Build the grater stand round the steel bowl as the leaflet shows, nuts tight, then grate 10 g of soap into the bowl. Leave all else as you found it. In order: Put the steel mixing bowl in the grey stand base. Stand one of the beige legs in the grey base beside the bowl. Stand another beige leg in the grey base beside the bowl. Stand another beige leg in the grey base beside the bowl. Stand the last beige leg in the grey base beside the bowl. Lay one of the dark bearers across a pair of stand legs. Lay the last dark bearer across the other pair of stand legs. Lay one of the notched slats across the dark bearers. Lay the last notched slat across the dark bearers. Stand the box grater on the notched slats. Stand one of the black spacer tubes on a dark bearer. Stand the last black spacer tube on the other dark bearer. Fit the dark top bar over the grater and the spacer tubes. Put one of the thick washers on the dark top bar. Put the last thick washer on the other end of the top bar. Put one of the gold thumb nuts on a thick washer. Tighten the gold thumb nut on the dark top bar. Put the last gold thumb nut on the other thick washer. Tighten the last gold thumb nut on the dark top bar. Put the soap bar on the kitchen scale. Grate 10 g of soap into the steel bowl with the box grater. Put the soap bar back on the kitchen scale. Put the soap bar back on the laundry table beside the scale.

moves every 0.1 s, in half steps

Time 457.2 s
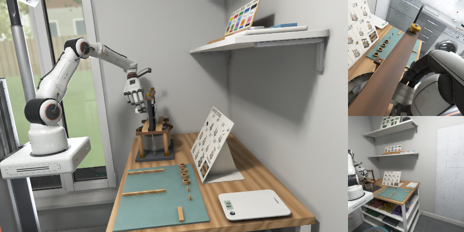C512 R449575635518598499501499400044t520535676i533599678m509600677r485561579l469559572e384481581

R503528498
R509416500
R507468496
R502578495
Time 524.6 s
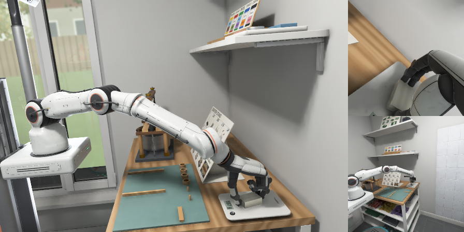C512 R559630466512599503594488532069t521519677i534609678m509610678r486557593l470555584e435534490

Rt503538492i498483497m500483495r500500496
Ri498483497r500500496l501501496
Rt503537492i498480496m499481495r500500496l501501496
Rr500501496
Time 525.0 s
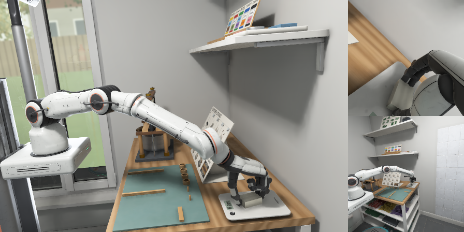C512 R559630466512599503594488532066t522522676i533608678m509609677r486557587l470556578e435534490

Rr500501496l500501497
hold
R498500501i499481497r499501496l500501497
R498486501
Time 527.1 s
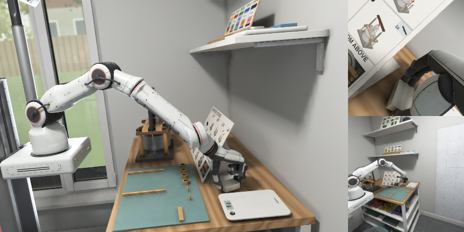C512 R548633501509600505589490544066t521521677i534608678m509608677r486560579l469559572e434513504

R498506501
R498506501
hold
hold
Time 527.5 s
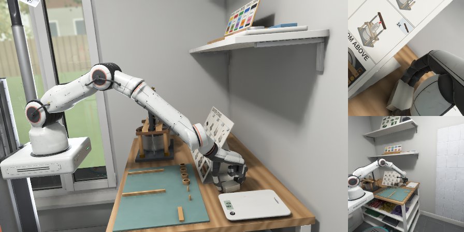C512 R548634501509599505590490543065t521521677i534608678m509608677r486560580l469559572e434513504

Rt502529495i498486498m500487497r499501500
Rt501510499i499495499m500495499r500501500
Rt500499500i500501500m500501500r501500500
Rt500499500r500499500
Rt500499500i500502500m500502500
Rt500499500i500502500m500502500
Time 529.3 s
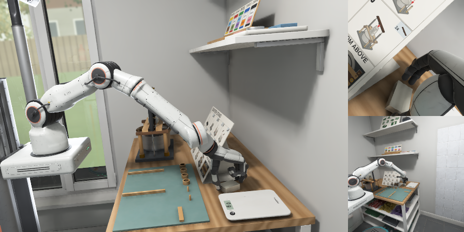C512 R548631501509600505590490543082t521515676i534618678m509618678r486557594l470556584e434512504

R498456501
R498460501
R498474501
R498488501
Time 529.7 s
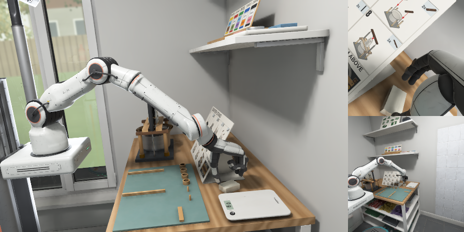C512 R548625501509600505590490543081t521515676i534618678m509618678r486557594l470556584e432508505

hold
hold
hold
R498490492
R500480484
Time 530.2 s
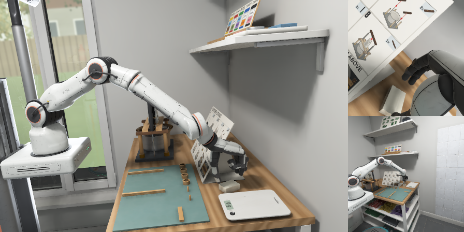C512 R548623500509600505590490543081t521515676i534618678m509618678r486557594l470556584e432507505

R501460469
R500448459
R500434447
R501428444
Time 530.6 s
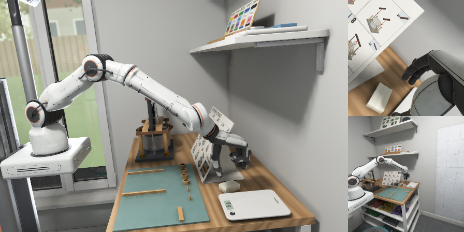C512 R549611490509599505590490543081t521515676i534618678m509618678r486557594l470556584e429505501

R502430446500500500500
R501442456
R500456468
R499472482
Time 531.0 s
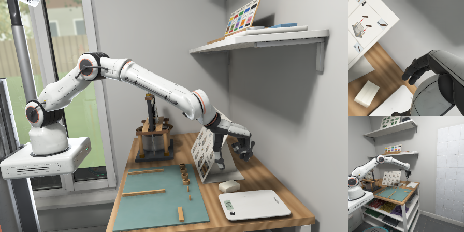C512 R549600482509599505590490543081t521515676i534618678m509618678r486557594l470556584e427503498

R498488492
hold
hold
hold
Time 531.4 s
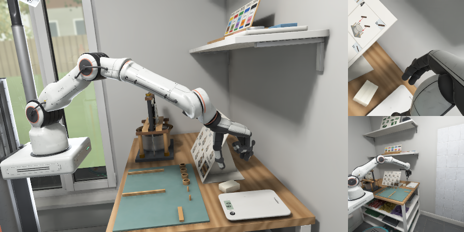C512 R549600481509599505590490543081t521515676i534618678m509618678r486557594l470556584e427503497

hold
hold
hold
hold
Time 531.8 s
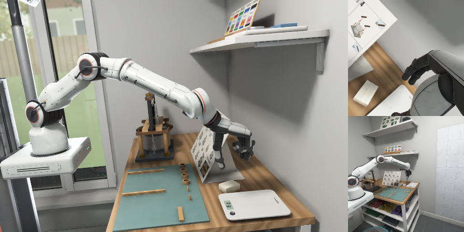C512 R549600481509599505590490543081t521515676i534618678m509618678r486557594l470556584e427503498

done
